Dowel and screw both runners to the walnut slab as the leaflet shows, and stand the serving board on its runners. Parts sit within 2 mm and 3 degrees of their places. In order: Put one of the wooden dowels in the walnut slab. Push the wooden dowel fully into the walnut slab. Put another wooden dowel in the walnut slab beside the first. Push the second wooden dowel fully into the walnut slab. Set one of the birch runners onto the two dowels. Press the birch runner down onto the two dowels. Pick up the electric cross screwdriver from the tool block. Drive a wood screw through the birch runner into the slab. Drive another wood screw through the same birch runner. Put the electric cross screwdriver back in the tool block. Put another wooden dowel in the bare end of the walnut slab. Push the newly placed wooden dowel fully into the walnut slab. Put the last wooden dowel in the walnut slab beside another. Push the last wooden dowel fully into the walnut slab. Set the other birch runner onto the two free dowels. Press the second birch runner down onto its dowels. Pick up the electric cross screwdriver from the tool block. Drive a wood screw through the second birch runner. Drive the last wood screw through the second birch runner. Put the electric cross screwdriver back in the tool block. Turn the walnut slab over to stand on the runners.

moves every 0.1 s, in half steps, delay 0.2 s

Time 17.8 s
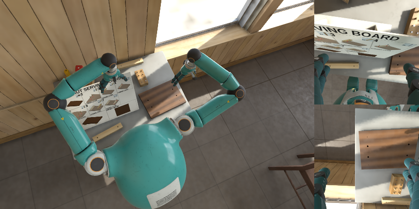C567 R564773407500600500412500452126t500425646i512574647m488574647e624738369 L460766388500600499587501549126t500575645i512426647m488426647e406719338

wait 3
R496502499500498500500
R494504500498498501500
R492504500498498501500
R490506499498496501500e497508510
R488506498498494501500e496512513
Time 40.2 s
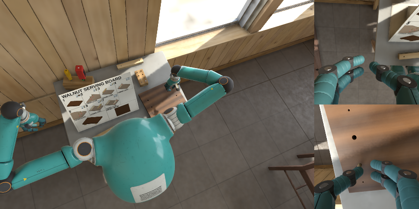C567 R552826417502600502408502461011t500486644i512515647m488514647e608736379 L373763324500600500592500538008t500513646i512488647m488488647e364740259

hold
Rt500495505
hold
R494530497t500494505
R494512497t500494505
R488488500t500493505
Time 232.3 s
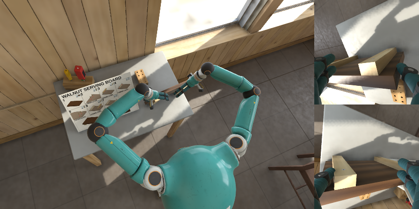C567 R565790392459590485434459437110t500436645i512563647m488563647e656755378 L525792376541589518409542499107t500561646i512437647m488437647e452733311

R514562441493496505500t500513502 L523560449t500495501
R518554456t500502500 L518556456t500504500
R513550467t500497500 L513550465t500512499e498510502
R509546475t500493499 L509546475t500513498e499506504
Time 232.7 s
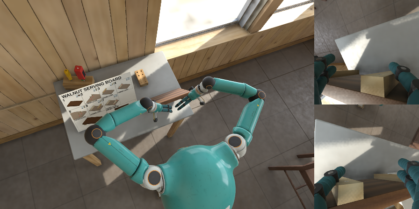C567 R568803377457589482436456437092t500453648i512563647m488563647e665759374 L532805364543588518410544500095t500549648i512437647m488437647e450736308

R507538481500498500500t500492499 L507540481t500510498
R506534487t500491499 L504536484
R503528490t500492499 L504530488
R501522492t500493498 L503526490
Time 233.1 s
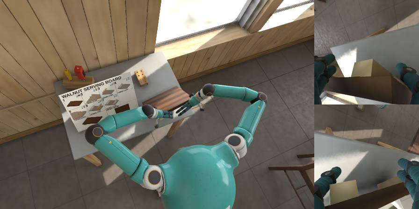C567 R570812372457588482436456437100t500445647i512563647m488563647e669762371 L534814359543588518410544500107t500561646i512437647m488437647e449738309

R501520492t500495499 L503522494
R501520494t500496499 L501522496
R501522494 L501524494
R501520494t500502500 L505518497
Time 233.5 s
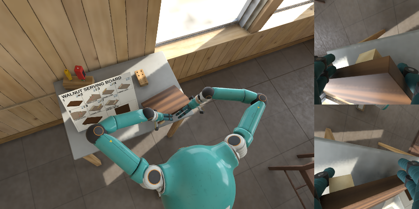C567 R571818371456588482436455437111t500434645i512563647m488563647e671765370 L534820357543588518410544500109t500564646i512437647m488437647e450741310

R500510498 L502512498
Rt500505501
R498498500t500506502 Lt500498500
Rt500507502
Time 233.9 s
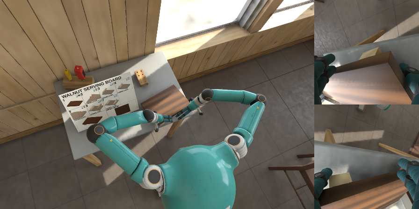C567 R571822370457588482436455437115t500430644i512563647m488563647e671767370 L535824356543588518410544500111t500565645i512437647m488437647e450743311

R500498500t500508502 L500498500
R506494503t500508502 L494498497t500498501
R511492506t500508502 L487496494
R515492506t500507501 L483496494t500498501
R517494508t500503500 L482494496
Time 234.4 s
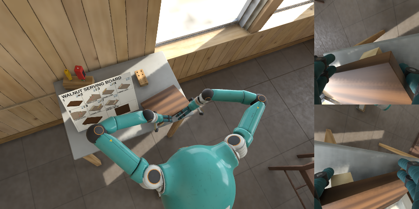C567 R572822370457588482436455437112t500434645i512563647m488563647e671766370 L534824356543588518410544500110t500564645i512437647m488437647e449743311

R521496509t500498499 L481496493t500499500
R525494509502500500500t500496499 L477494491t500501500
R529486512 L471488488
R529478512 L469478488
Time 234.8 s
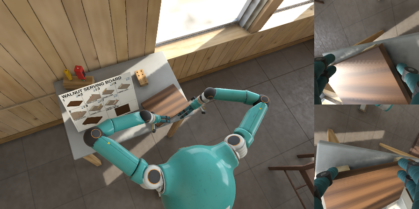C567 R575820371457588482436456437106t500439646i512563647m488563647e674764368 L530823354543588518410544500108t500563646i512437647m488437647e447743307

R525458511 L473458488e485478460
R521436509 L479438491e491468460
R521422509 L481424491e490468456
R521416509 L479416491e492470455
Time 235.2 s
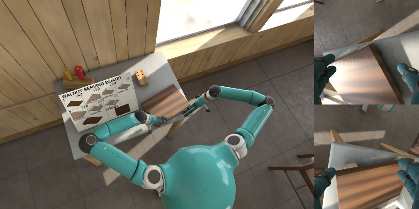C567 R581815374456588483437456436109t500436645i512563647m488563647e679759364 L524818352544588518410544500110t500564646i512437647m488437647e443740299

R519418509 L479418491
R517426508 L483426494
R513444508 L486444496
R509462505 L490462497
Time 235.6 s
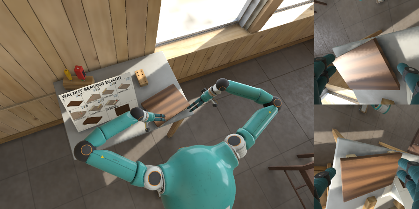C567 R586797376456588483437456436109t500436645i512563647m488563647e682751360 L519800350543588518410544500110t500564646i512437647m488437647e441733289

R504480503 L494480499
hold
hold
hold
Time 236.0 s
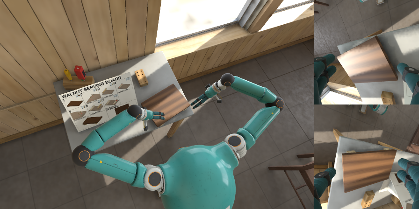C567 R588788377457588483437456436109t500436645i512563647m488563647e682749359 L517791349544588518410544500110t500564646i512437647m488437647e440731285

hold
hold
hold
hold
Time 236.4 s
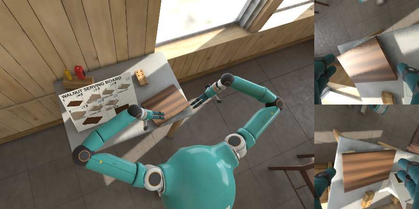C567 R588788377457588483437456436109t500436645i512563647m488563647e682749359 L517791349544588518410544500110t500564646i512437647m488437647e441731285

hold
hold
hold
hold
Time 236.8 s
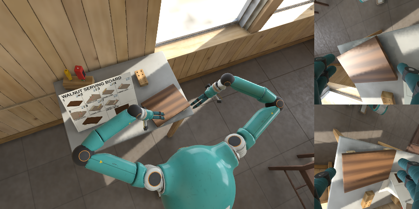C567 R588788377457588483437456436109t500436645i512563647m488563647e682749359 L517791349544588518410544500110t500564646i512437647m488437647e441731285

done
